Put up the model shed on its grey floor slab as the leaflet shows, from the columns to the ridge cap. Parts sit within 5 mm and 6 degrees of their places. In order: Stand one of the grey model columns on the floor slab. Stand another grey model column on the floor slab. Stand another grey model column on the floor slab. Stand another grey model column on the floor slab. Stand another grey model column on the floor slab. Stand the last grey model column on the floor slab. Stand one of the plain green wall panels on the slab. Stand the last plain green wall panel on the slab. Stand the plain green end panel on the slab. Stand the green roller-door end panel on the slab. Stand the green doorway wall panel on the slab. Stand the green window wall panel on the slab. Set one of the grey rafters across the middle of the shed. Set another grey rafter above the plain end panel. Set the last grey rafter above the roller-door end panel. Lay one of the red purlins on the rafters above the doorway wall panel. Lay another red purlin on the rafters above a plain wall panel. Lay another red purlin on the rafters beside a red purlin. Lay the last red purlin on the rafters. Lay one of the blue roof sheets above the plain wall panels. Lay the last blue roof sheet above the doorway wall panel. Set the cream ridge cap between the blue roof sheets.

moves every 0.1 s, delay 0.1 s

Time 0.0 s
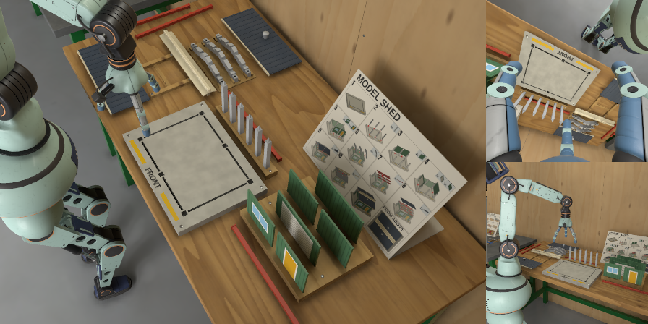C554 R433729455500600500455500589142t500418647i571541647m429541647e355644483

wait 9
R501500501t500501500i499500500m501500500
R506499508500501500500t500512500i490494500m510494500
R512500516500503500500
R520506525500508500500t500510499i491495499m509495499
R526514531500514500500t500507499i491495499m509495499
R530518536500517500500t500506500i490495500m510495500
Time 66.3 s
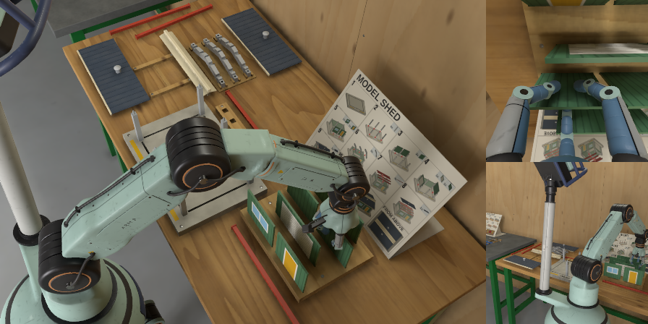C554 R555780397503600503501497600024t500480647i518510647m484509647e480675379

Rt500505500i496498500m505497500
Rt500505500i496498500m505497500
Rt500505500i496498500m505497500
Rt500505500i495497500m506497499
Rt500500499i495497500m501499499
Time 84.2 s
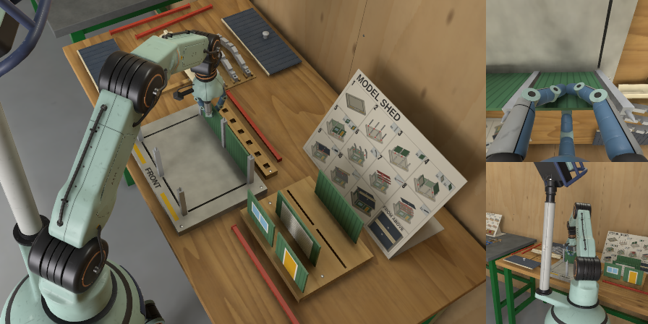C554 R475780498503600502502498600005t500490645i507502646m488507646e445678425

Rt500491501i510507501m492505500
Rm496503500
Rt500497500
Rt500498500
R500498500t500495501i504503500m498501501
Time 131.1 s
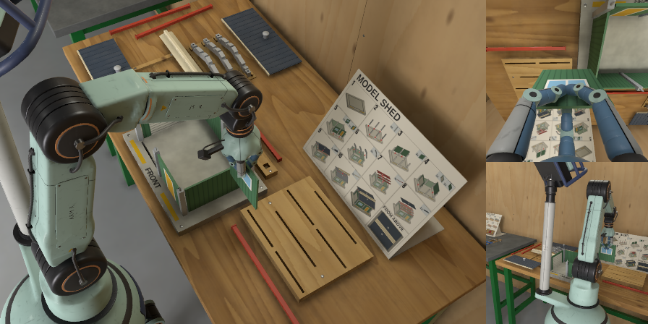C554 R496743422503600502501498600001t500492645i506502645m490505646e431646373

R458499535
R458499535
R458499535
R458499535
R459499535
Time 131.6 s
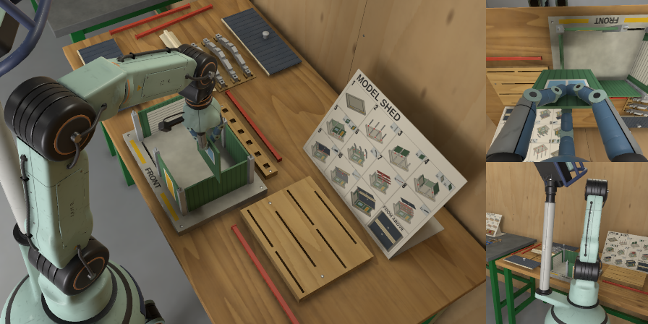C554 R473742440504600502501498600001t500492645i506502645m490505646e427645374

R459499534
R458499535t499515491i477494485
R458499535
R460501534
R462504532t500516490i478489483m525486482
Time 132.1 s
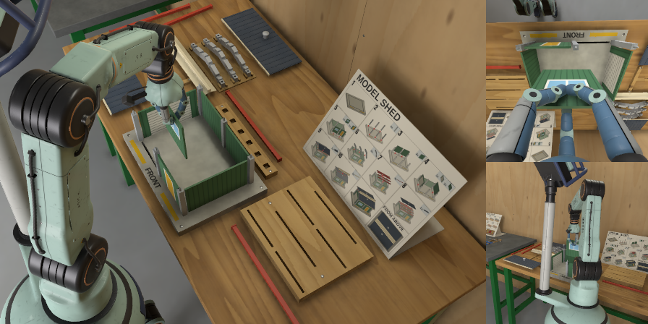C554 R451741459504600502501498600001t500492645i506502645m490505647e426646381

R467511528
R472518524
R481527516
R488534510
R494541505
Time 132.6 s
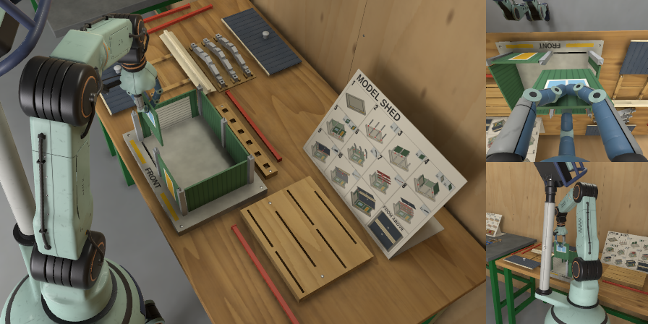C554 R435749472503600502501498600001t500492645i506502645m490505646e425650393

R498545502
R501540500
R501533499
R500522499
R500513499
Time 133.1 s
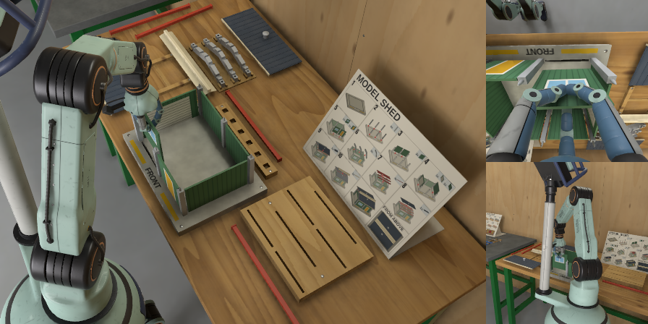C554 R433770473503600502501498600001t500492645i506501645m490505646e426655403

R500506500
hold
hold
hold
hold
R495501497501501500500
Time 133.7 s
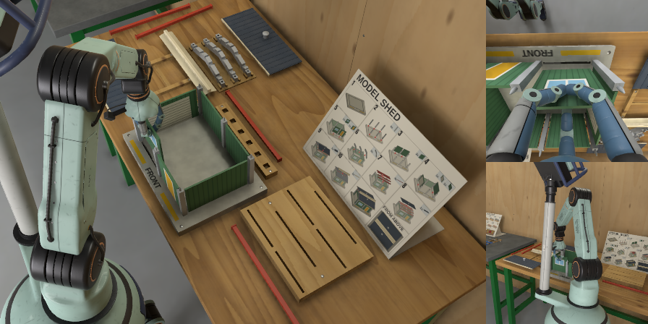C554 R433773473503600502501498600001t500492645i506501645m490505646e427656405

R491502495
R491501495501501500500
R493501496501501500500
R497502498
R499502499
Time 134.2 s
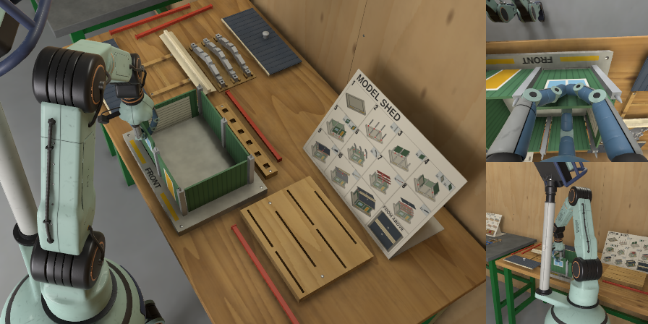C554 R430774471503600504503496600001t500492645i506501645m490505646e425655404

R500503500
R500504500
R500506500
R500507500
R500505500
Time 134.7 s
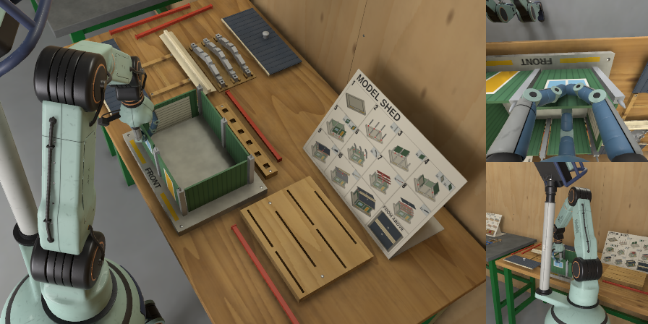C554 R430776471503600504503496600001t500492645i506501645m490505646e426655405

hold
hold
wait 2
R500505500
R500509500t500512493i483492488m519489488
R500507500t500504498i494497497m507496497
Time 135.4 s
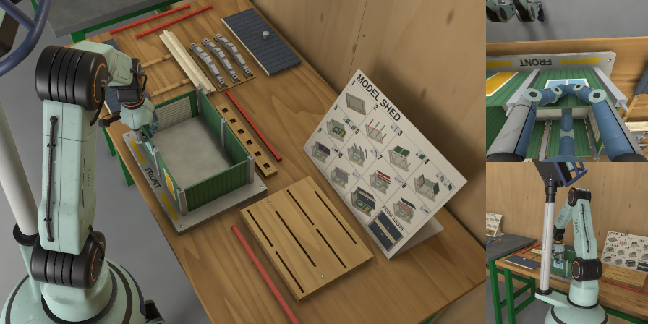C554 R430778471503600504503496600001t500492645i506501645m490505646e426656406

R500502500t500499500i501500500m499500500
Rt500497500i503502500m498502500
Rt500495500i504503500m496502500
Rt500491500i510507500m492505499
Rt500491501i510507501m492505499
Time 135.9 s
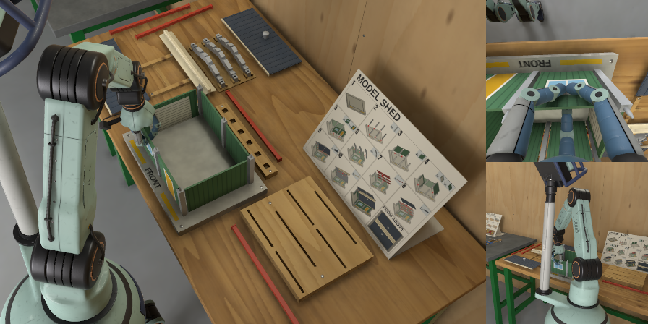C554 R430780471503600504503496600008t500488645i509503646m487507647e426657407

Rm496503500
Rt500497501
Ri501502500
R500499500t500495500i503503500m498501500
R500494500
